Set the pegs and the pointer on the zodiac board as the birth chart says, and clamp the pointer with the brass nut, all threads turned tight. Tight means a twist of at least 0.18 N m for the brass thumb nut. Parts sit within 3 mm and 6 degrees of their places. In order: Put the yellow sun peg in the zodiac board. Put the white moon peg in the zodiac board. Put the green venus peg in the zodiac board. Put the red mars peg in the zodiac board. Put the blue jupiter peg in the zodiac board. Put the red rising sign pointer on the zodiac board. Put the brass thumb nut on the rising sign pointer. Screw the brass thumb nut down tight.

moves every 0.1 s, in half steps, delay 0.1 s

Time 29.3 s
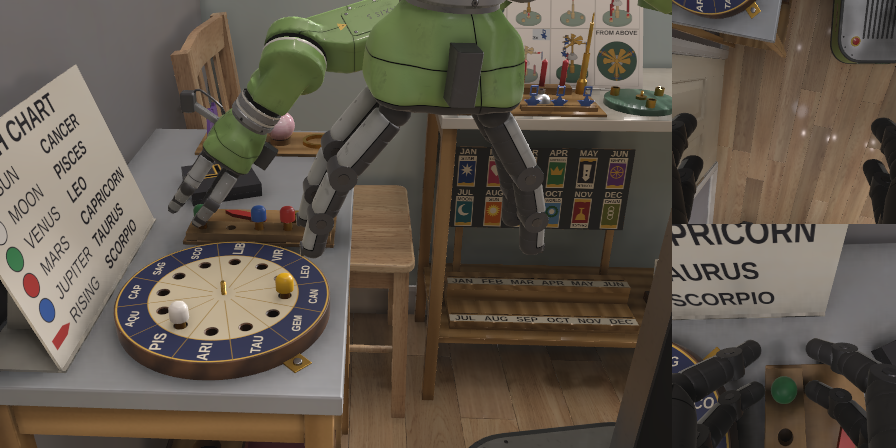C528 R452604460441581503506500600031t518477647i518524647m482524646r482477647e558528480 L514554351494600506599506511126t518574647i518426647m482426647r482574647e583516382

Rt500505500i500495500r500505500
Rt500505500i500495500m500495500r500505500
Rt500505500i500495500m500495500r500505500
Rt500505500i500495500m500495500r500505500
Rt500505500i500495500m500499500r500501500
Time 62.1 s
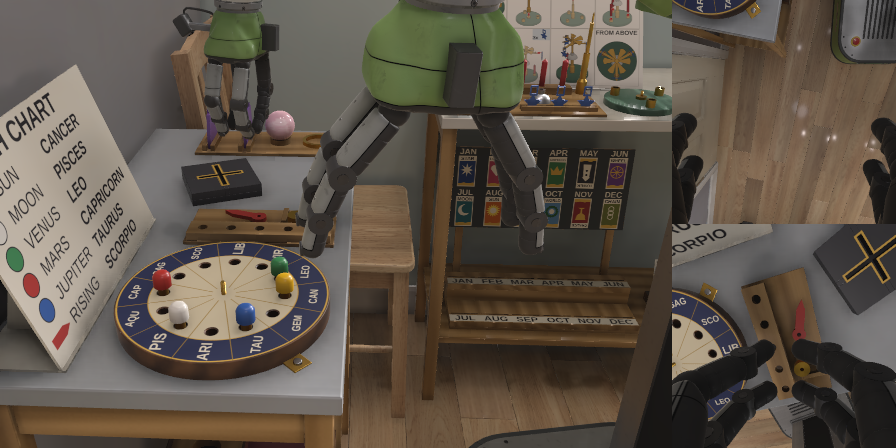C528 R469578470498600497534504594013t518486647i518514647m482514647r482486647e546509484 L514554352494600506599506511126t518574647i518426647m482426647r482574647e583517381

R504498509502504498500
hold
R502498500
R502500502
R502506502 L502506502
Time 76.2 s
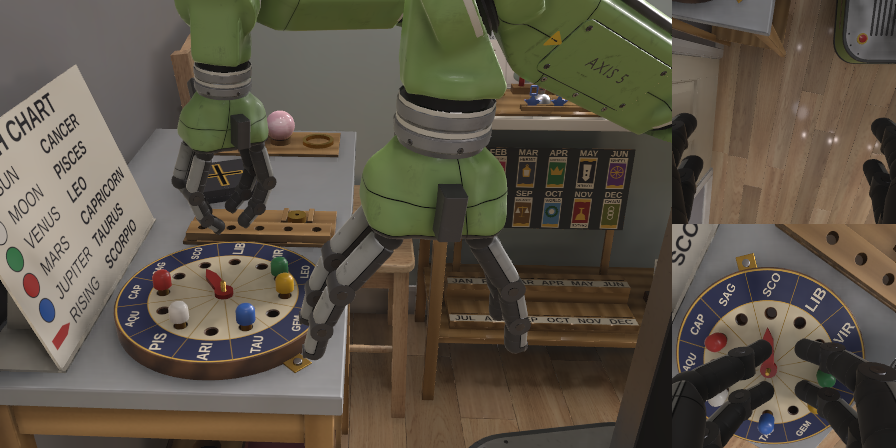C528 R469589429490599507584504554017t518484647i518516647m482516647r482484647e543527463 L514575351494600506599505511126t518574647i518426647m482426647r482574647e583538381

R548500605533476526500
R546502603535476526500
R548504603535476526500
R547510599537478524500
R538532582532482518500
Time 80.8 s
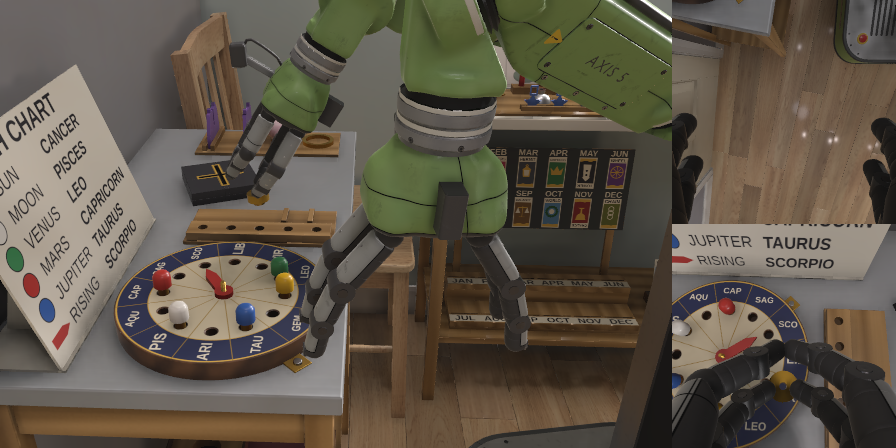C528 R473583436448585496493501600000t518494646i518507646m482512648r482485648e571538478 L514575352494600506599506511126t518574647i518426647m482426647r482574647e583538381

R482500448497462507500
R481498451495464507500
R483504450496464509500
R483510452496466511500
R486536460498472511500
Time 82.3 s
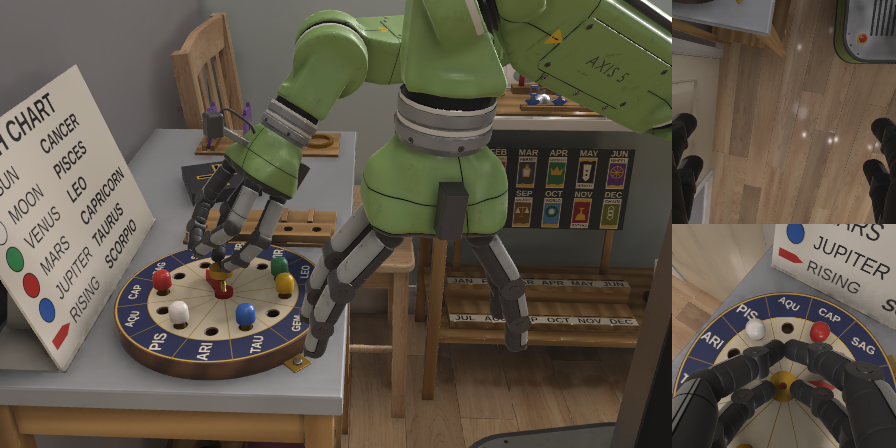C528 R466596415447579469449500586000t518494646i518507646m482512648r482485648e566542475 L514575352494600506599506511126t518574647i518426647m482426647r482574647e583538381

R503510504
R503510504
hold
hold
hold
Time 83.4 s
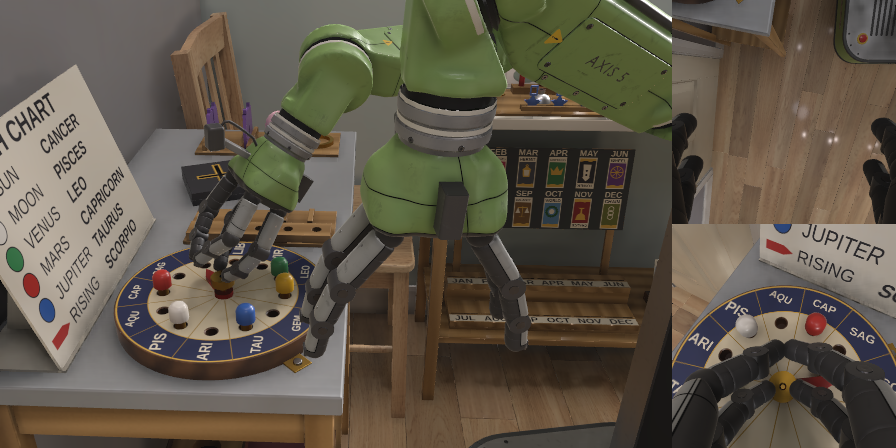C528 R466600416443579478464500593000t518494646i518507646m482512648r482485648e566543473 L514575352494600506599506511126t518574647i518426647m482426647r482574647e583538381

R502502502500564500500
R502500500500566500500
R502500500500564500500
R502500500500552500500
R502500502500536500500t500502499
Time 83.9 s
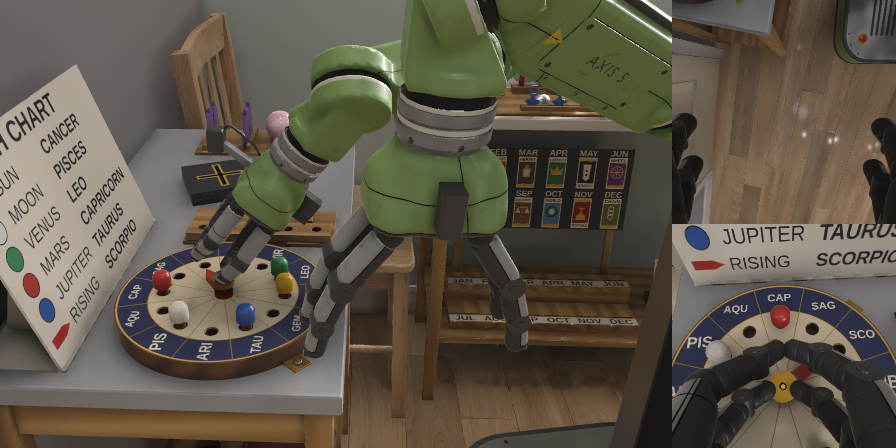C528 R466600417439579511517500599000t518494646i518507646m482512648r482485648e560540462 L514575351494600506599506511126t518574647i518426647m482426647r482574647e583538381

R502498502500518500500t500498499i500500499m500494497r500506497
Rt500492500i500507500m500501498r500500498
Rt500488501i500510501m500506499r500496499
R502498502498500500500t500490501i500510501m500506499
hold
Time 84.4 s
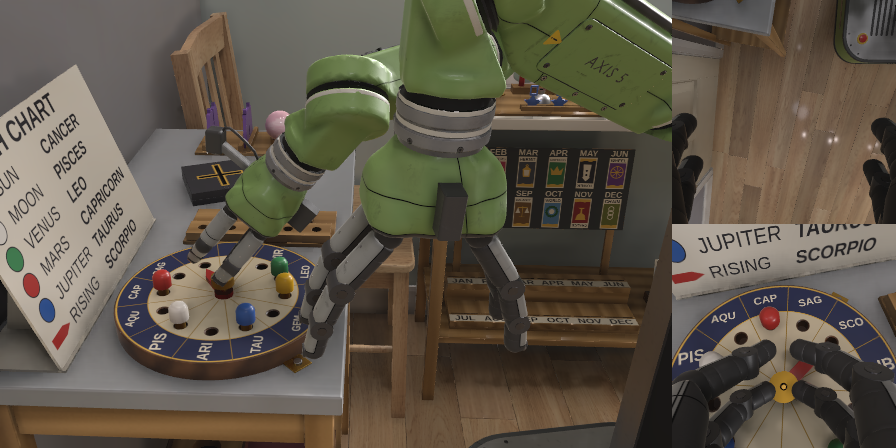C528 R466600417440579516525500597017t518483647i518516647m482516647r482483646e559539460 L514575352494600506599506511126t518574647i518426647m482426647r482574647e583538381

hold
hold
Rt500498500i500502500m500502500r500498500
R503492504503494493500t500494500i500506500m500506500r500494500
R505484505508484486500
R509486506515468473500
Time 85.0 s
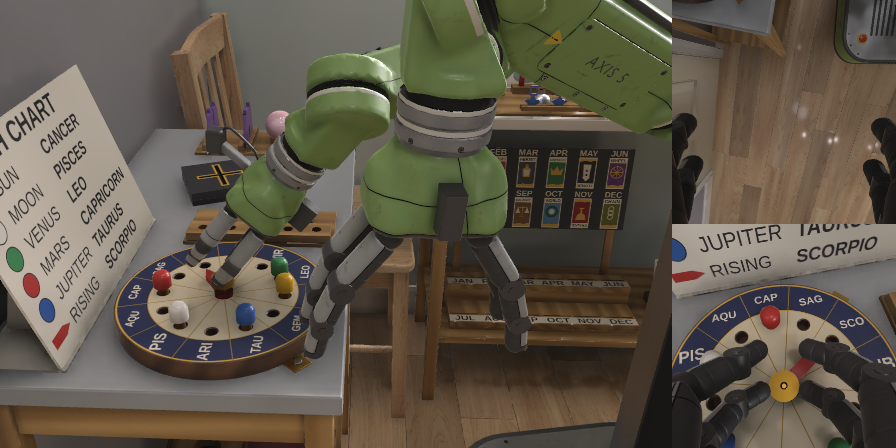C528 R466599417442580515522498598028t518478647i518521647m482522647r482479647e559538460 L514575351494600506599506511126t518574647i518426647m482426647r482574647e583538381

R512496508519454462500
R510498508518444456500
R508500509516440454500
R506500509512438455500
R506502509508438458500
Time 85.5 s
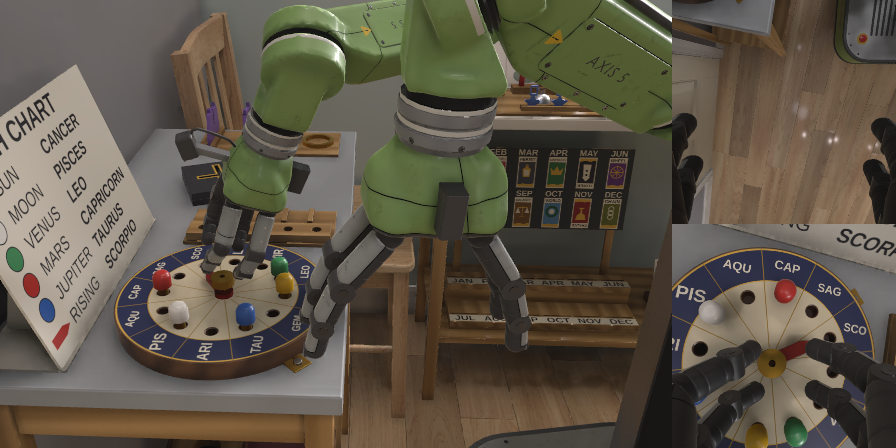C528 R469599418468594508473483595033t518476647i518524647m482524647r482476647e549529459 L514575351494600506599506511126t518574647i518426647m482426647r482574647e583538381

R506502509502438459500e442464495
R503502507499440462500e442470493
R501510506497452472500
R501516504497468482500
R503524504498484490500
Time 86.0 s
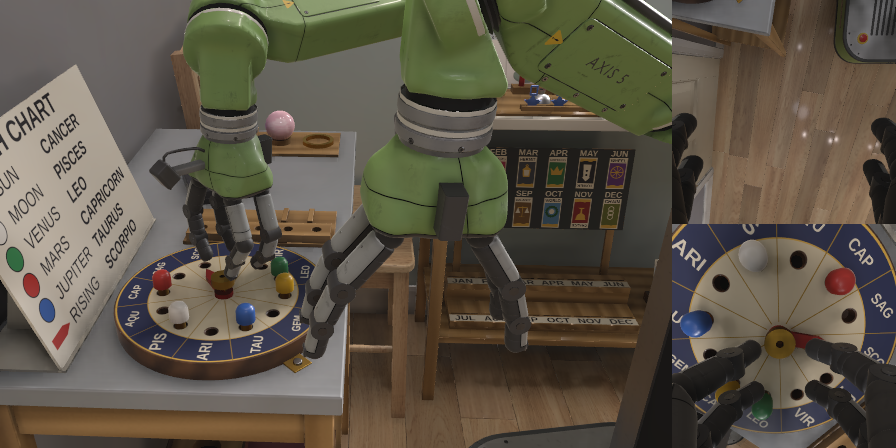C528 R470601420497600501428497570033t518476647i518524647m482524647r482476647e537522458 L514575351494600506599506511126t518574647i518426647m482426647r482574647e583538381

R503526504t500503500i500497500m500497500r500503500
R502518502t500506500i500494500m500495500r500505500
Rm500495500r500505500
Rt500504500i500495500m500495500r500505500
Rt500511496i500484494m500485494r500515494
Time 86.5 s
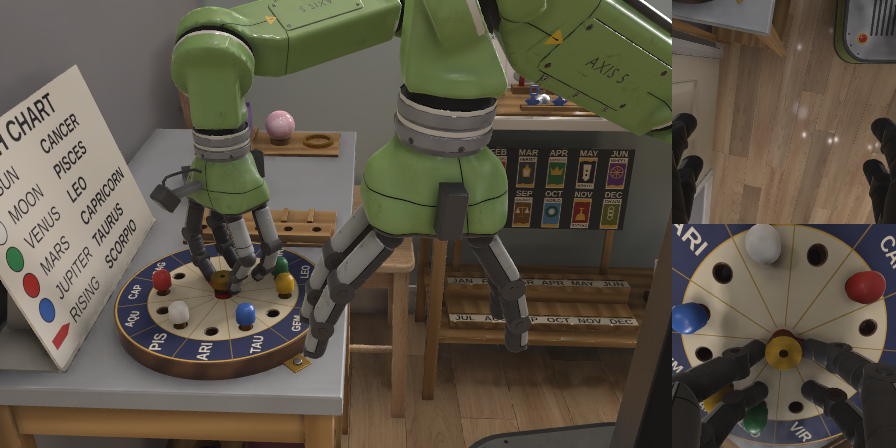C528 R470606420500600500425500566024t518480647i518521647m482520647r482480647e535522457 L514575351494600506599506511126t518574647i518426647m482426647r482574647e583538381

Rt500519491i500472486m500474487r500526487
R502498502500504500500t500519491i500472486m500477488
R506498499500528500500t500518493i500475489m500488495r500511495
R507498495500556500500t500516494i500478491m500492498r500507498
R508496490500586502500t500512496i500483494m500497500r500503500
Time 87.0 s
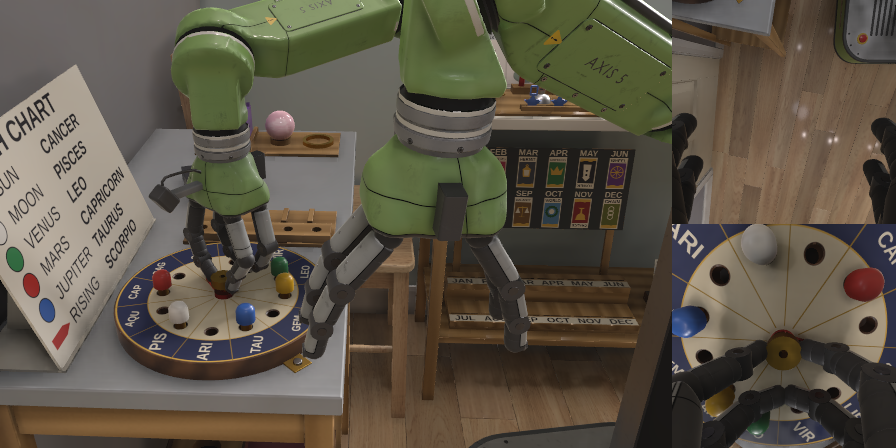C528 R471606419500600500431500572020t518482646i518518646m482506641r482494641e535523457 L514575351494600506599506511126t518574647i518426647m482426647r482574647e583538381

R508496486500608502500t500506498i500490497m500504502r500496502
R505498485498618500500r500497502
R501498484498618500500i500490497
R499498484500620500500m500502501
R495498485500620500500
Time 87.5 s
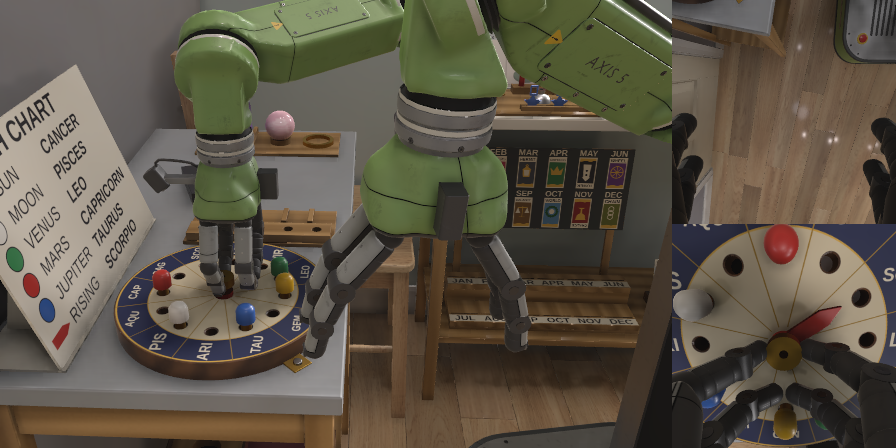C528 R472606415500600500527500596021t518482646i518519647m482509643r482491644e535526455 L514575352494600506599506511126t518574647i518426647m482426647r482574647e583538381

R492498487500620500500
R490498490500618500500
R486498492500618502500
R485498497500618502500t500506498i500491497m500501500r500499500
R484498501500620500500
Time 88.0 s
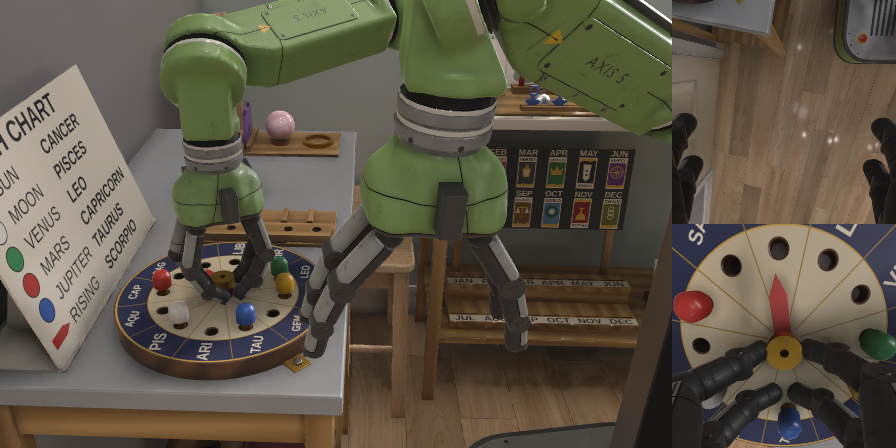C528 R468606412500600501598500522021t518482646i518519647m482510644r482491644e531524452 L514575351494600506599506511126t518574647i518426647m482426647r482574647e583538381

R485498505498620500500t500505498r500498500
R485496509498620502500r500499500
R488496512500618502500t500506498i500489497m500499500r500501500
R491496516500620500500t501508498i499487496m500497499r500504499
R493496518500620500500t501509497i499486495m500495498r500505498
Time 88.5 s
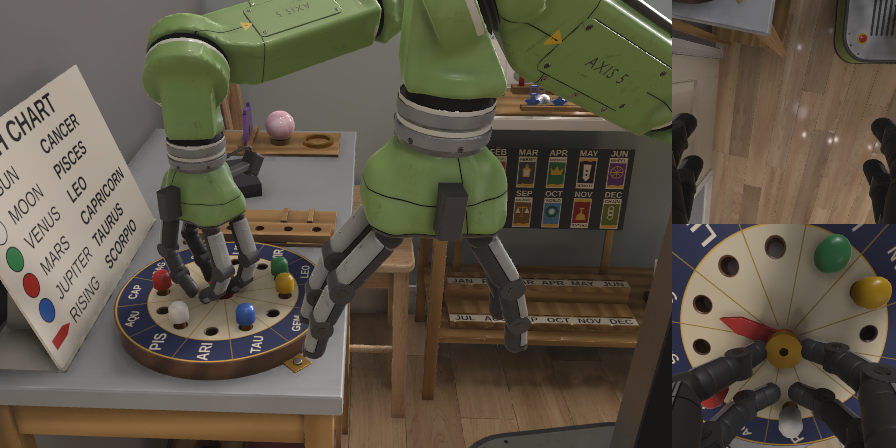C528 R464606413500600500566500425021t518482646i518518647m482510644r482490644e528521452 L514575351494600506599506511126t518574647i518426647m482426647r482574647e583538381

R497498519500620500500i499488496m500497499r500503499
R500498520500620500500t500508497i499490496m500501500r500499500
R506496521498620500500t500506498i499493497m500504501r500496501
R510496519498618500500t500505498i499494498m500505502r500495502
R512498518500618500500
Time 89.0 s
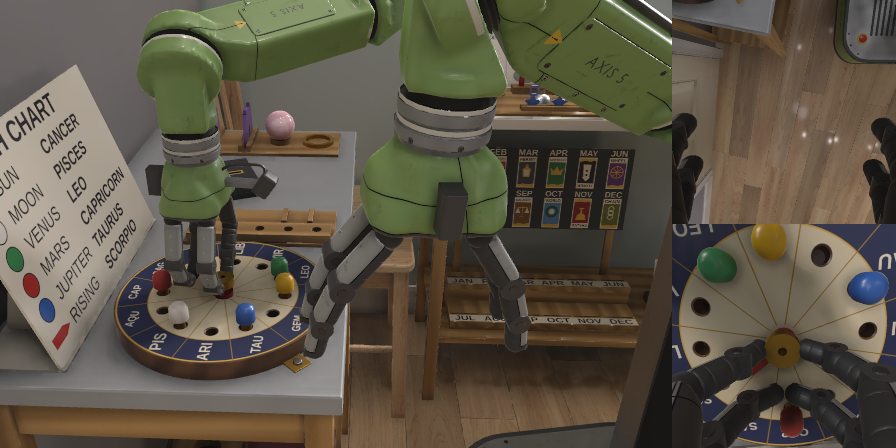C528 R463606418500600500465500406021t519481647i518518647m482510643r482491643e530527456 L514575352494600506599506511126t518574647i518426647m482426647r482574647e583538381

R515498515500618500500t500507498i500492498m500500501r500500501
R516498511500612500500t500509498i500490497m500497499r500503499
R516498509500598500500t500509497i500489496m500496498r500504498
R513498506500576500500t500508497i500490496m500498499r500502499
R511498502500552500500t500505498i500494498m500503501r500497501
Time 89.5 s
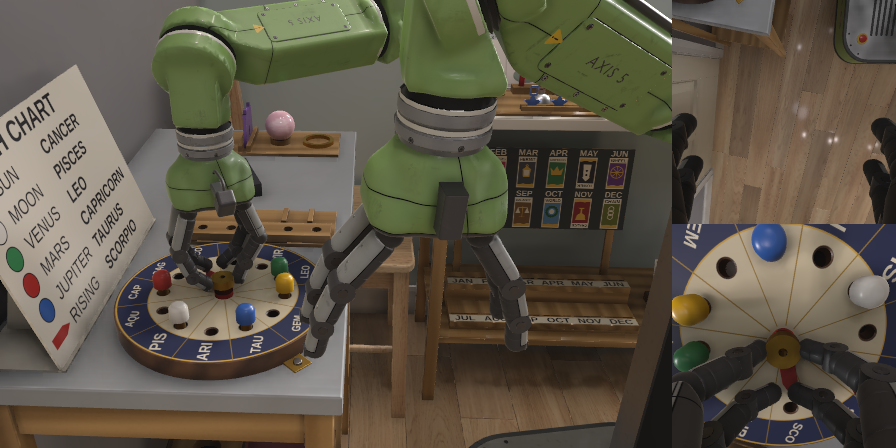C528 R466606421500600500405500469021t518482647i518518647m482509644r482491644e533533458 L514575352494600506599506511126t518574647i518426647m482426647r482574647e583538381

R506498501500528500500t500504499m500505502r500495502
Ri499495499
hold
Ri499495498
Rt500503499i500496499
Rt500501500i500499500
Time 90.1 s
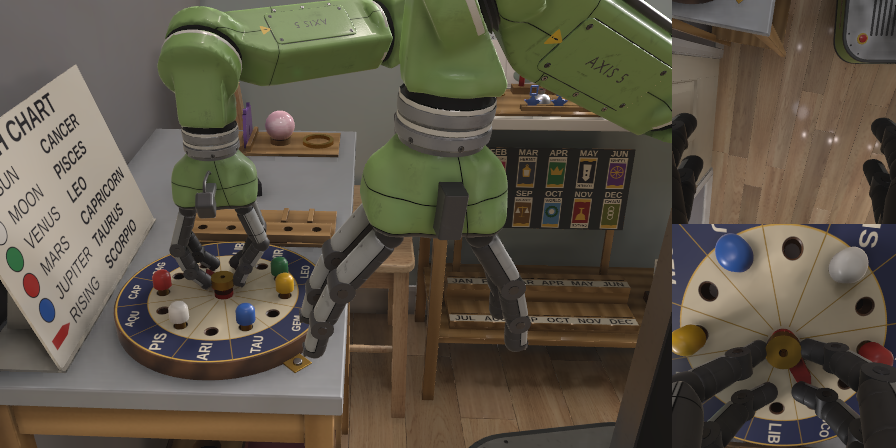C528 R467606421500600500400500493024t518480647i518520647m482514645r482486645e534534458 L514575351494600506599506511126t518574647i518426647m482426647r482574647e583538381

Rt500499500i500501500
Rt500499500i500501500m500501500r500499500
Rt500498500i500502500m500502500r500498500
Rt500497500i500503500m500503500r500497500
Rt500495500i500505500m500507501r500493501
Rm500508501r500492501
Rt500498499m500507501r500493501
hold
R500498502500496500500i500500499
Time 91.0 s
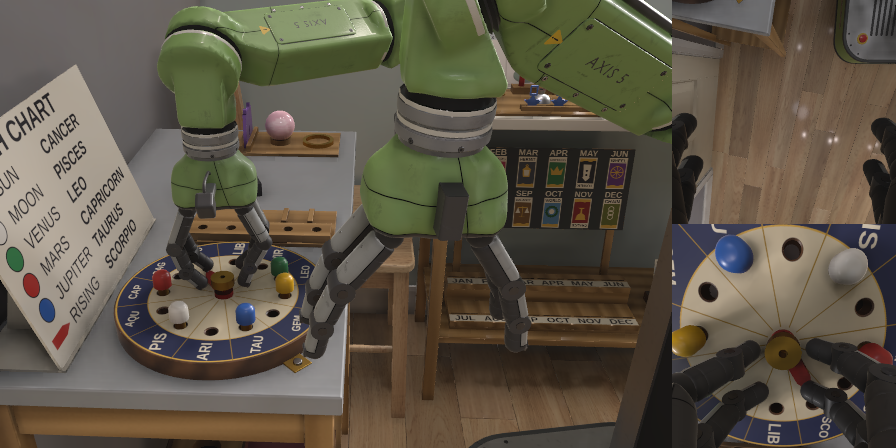C528 R467606421500600500400500494034t518475647i518525647m482522646r482478646e534534458 L514575351494600506599506511126t518574647i518426647m482426647r482574647e583538381

R498498502500472500500m500502500r500498500
R494498501500444500500
R489498498500414500500
R486498492500392500500
R490498490500382500500
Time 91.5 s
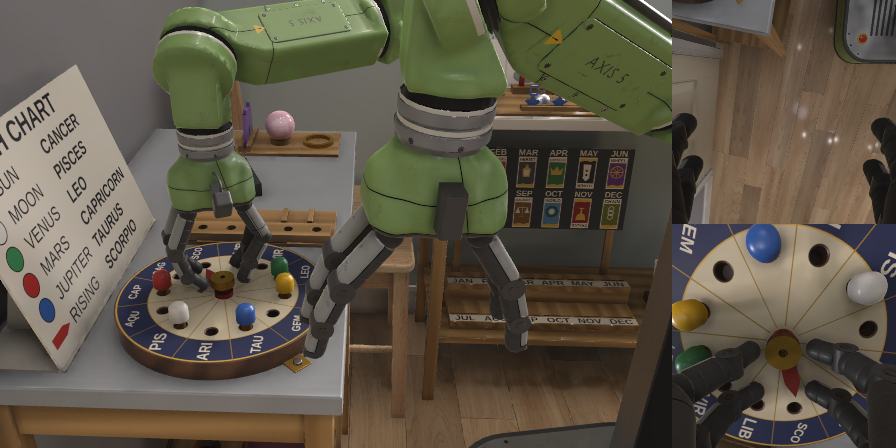C528 R466606420500600500409500458034t518475646i518525646m482525646r482476646e533531457 L514575351494600506599506511126t518574647i518426647m482426647r482574647e583538381

R492498487500382500500
R495496487498382500500
R497496486498382500500
R503498485500380500500
R507498484500380500500
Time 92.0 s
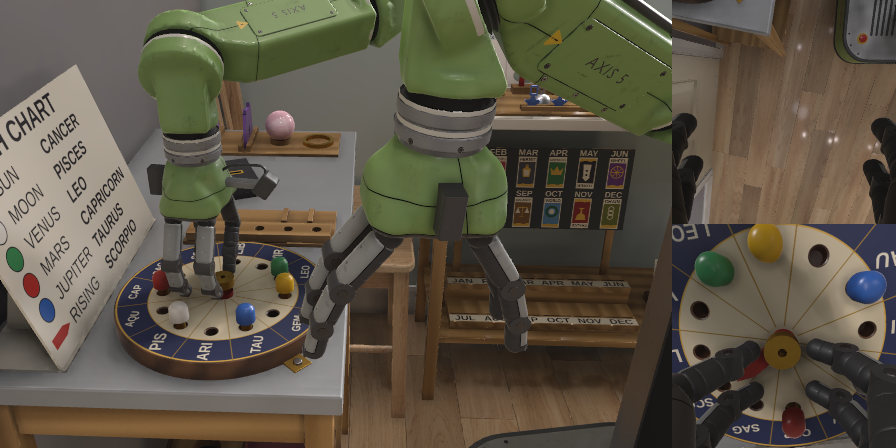C528 R463606416500600500504500400034t518475646i518525646m482525646r482475646e527522453 L514575351494600506599506511126t518574647i518426647m482426647r482574647e583538381

R512498486500382500500
R512496488500382500500
R517498491500382500500
R519498494498380500500
R522498498498380500500
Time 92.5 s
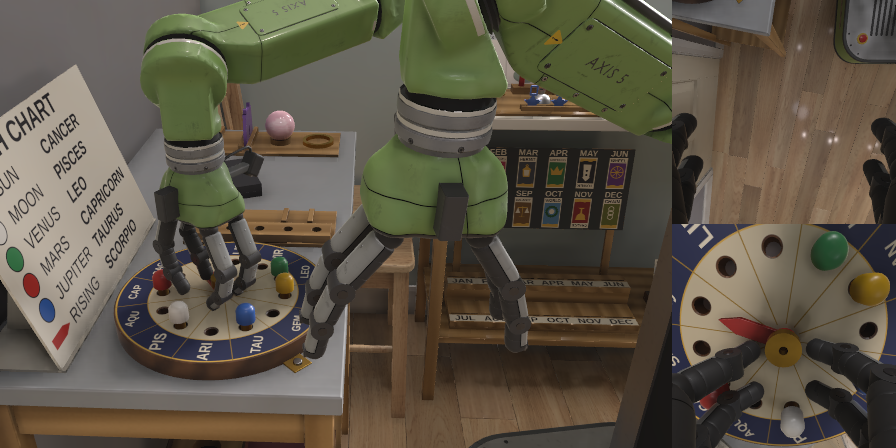C528 R465606412500600500590500456034t518475646i518525646m482525646r482475646e529522451 L514575351494600506599506511126t518574647i518426647m482426647r482574647e583538381

R521498502500380500500
R520498507500382500500
R520498508500382500500
R519498513500382500500
R515498515500380500500
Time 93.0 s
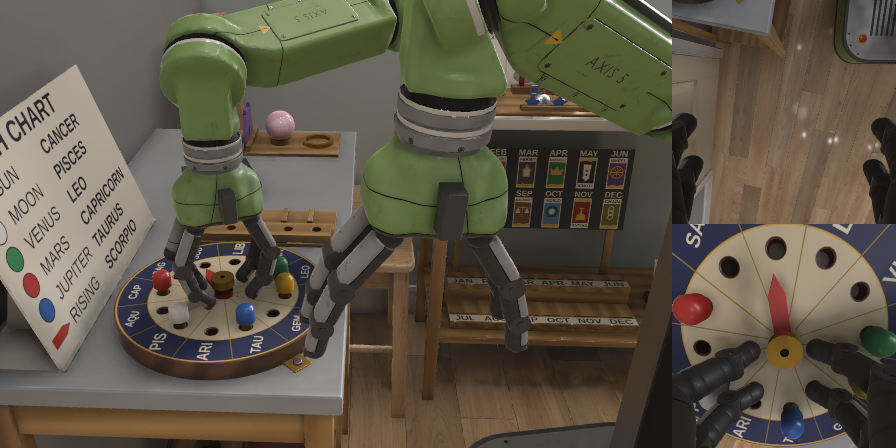C528 R470606413500600500581500558034t518475646i518525646m482525646r482475646e534527454 L514575351494600506599506511126t518574647i518426647m482426647r482574647e583538381

R512498518500380500500
R510500519500382500500
R506500519500382500500
R502498520500382500500
R497498519500390500500
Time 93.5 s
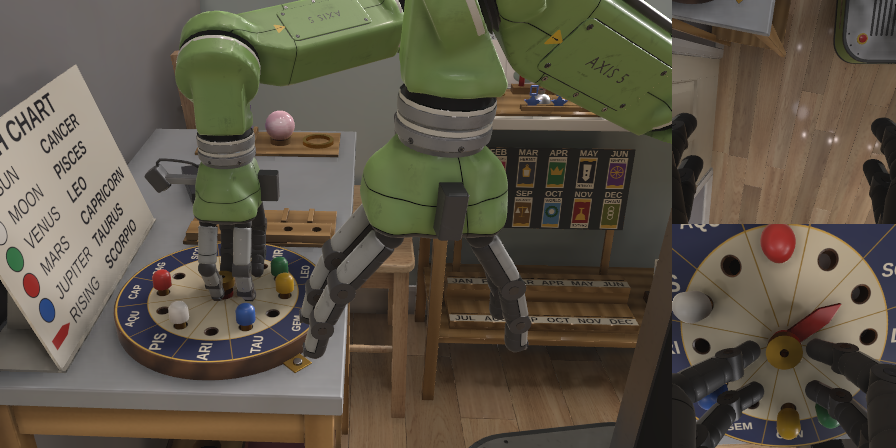C528 R472606417500600500487500599034t518475646i518525646m482525646r482475646e537527457 L514575351494600506599506511126t518574647i518426647m482426647r482574647e583538381

R495498517500402500500
R494498513500424500500
R498498509500446500500t500502500i500498500m500498500r500502500
R499498504500472500500t500505500i500496500m500496500r500504500
R500498502500490500500
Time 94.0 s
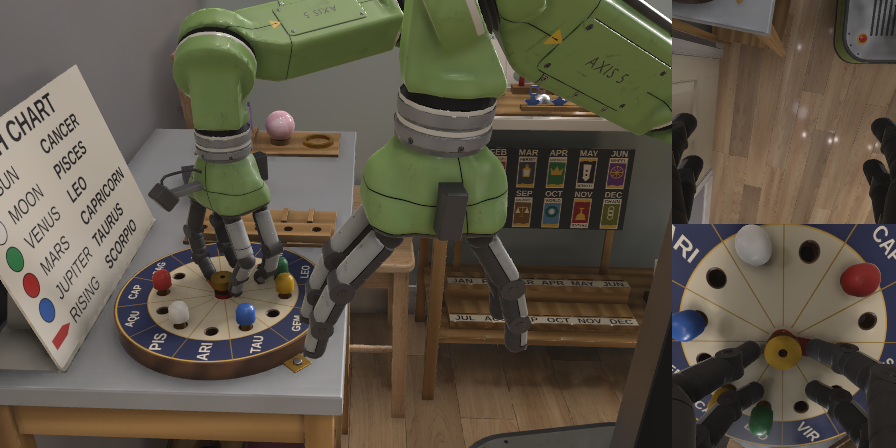C528 R471606420500600500428500570033t518475646i518525646m482524646r482476646e536526458 L514575351494600506599506511126t518574647i518426647m482426647r482574647e583538381

Rt500504500i500496500m500496500r500504500
Rt500504500i500496500m500496500r500504500
Rt501500500i500500501m500500501r500501500
Rt500508497i500489496m500489496r500511496
Rt500518492i500474488m500475489r500524489
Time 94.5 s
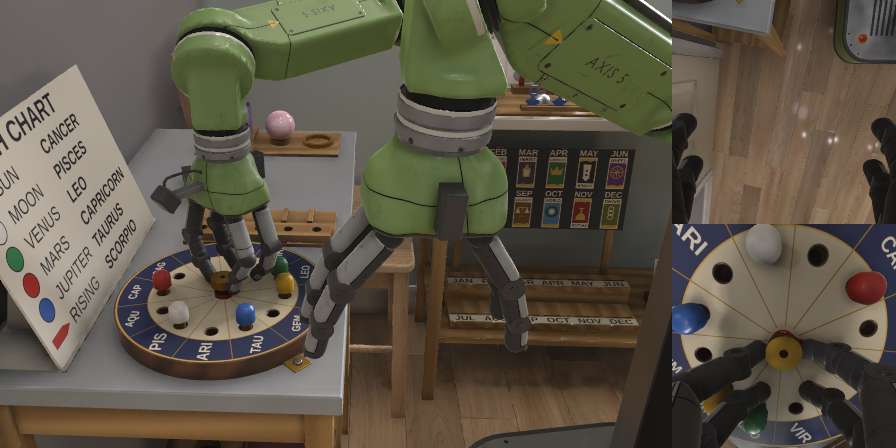C528 R470606420500600500425500566022t518481646i518519646m482518646r482483646e536526457 L514575351494600506599506511126t518574647i518426647m482426647r482574647e583538381

R502498502500504500500t500524488i500466482m500468482r500531483
R506496499500528500500t500521490i500470485m500480489r500520489
R507496495500558500500t500521491i500472487m500486493r500515493
R508496490498588500500t500519492i500474488m500488495r500512495
R508496486498606502500t500517493i500476490m500489496r500511496
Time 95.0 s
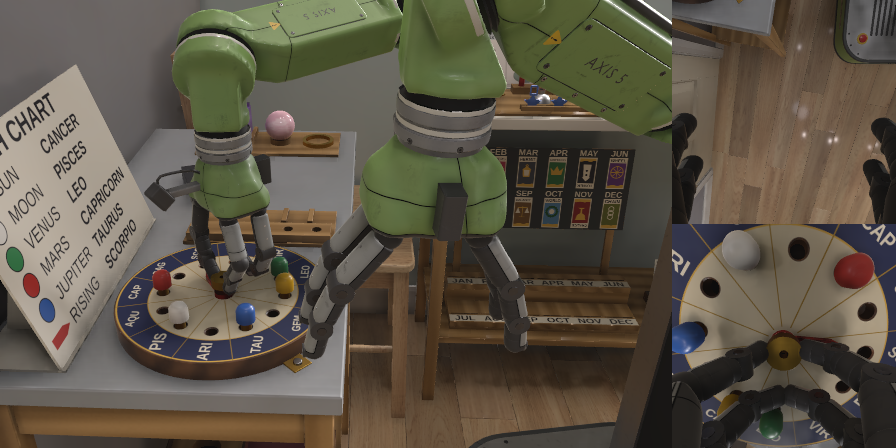C528 R471606419501600500447500585019t518483645i518518646m482505641r482495641e536526457 L514575351494600506599506511126t518574647i518426647m482426647r482574647e583538381

R505496485500616502500t500516494i500477491m500491496r500509496
R503496483500620500500t500514495i500479492m500493497r500507497
R499498484500620500500t500513496i500481493m500495498r500505498
R495498485500620500500t501511496i500484494m500498499r500502499
R492496487500620500500t501509497i500487495m500501500r500500501
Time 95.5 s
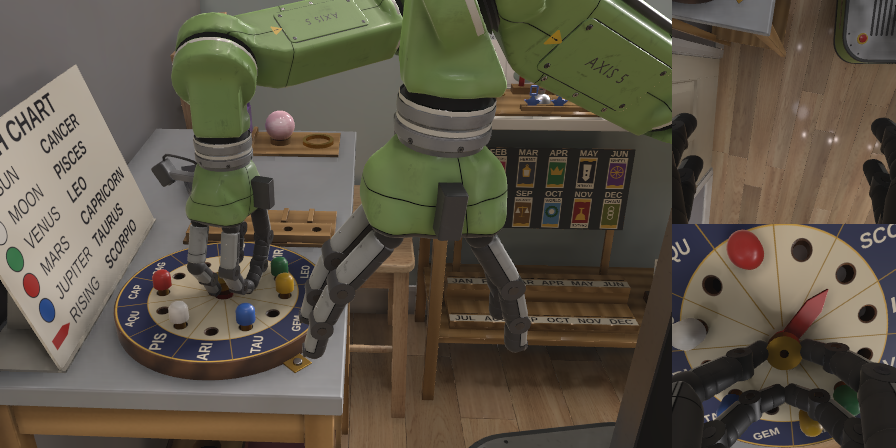C528 R471606414500600501556499583020t518483646i518518646m482506642r482494642e535528454 L514575351494600506599506511126t518574647i518426647m482426647r482574647e583538381

R490498490498620502500t500506498i500490497m500503501r500497501
R487498494500618502500t500505498i500492498m500504502r500495502
R485498497500618500500t500504499i500494498m500505502r500494502
R484498501500620500500t500504499m500505502e476468490
R485496505498620500500m500503501e478470494
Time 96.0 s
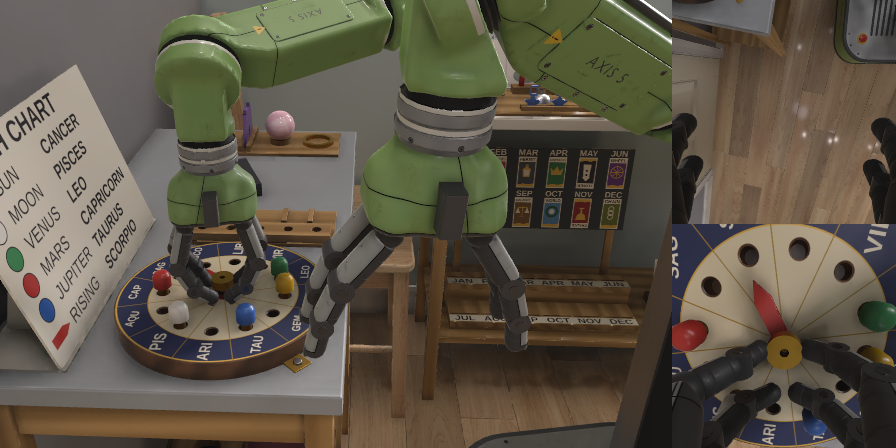C528 R467606412500600500600500501021t519482647i518519647m482511644r482489644e531525452 L514575352494600506599506511126t518574647i518426647m482426647r482574647e583538381

R487498508498620500500m500501500e484478499
R488498512500620500500t500505498i500493498m500499500r500501500
R490498514500620500500t500506498i500492498
R493496518500620500500m500498499r500502499
R497498519500620500500m500498499
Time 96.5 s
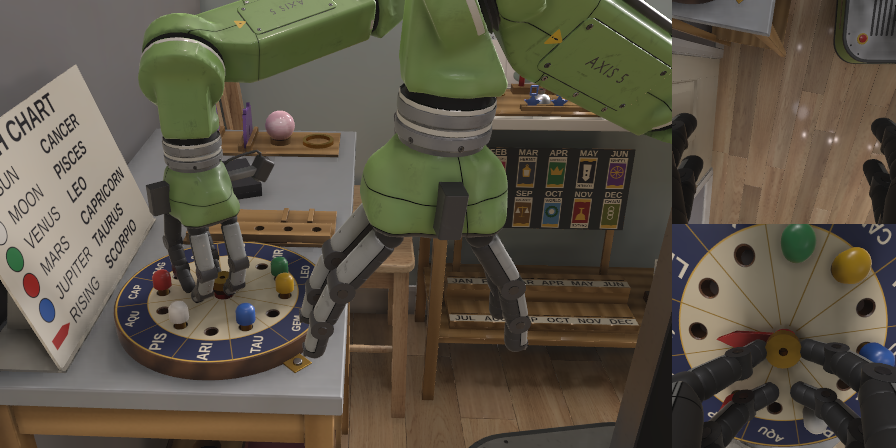C528 R463606415500600500538500408021t518482647i518519646m482512645r482488645e527521452 L514575352494600506599506511126t518574647i518426647m482426647r482574647e583538381

R502498520500620500500
R506496519500618502500i500494498m500501500
R508498519500618502500m500501500r500499500
R511498516500620500500
R515498515500618500500
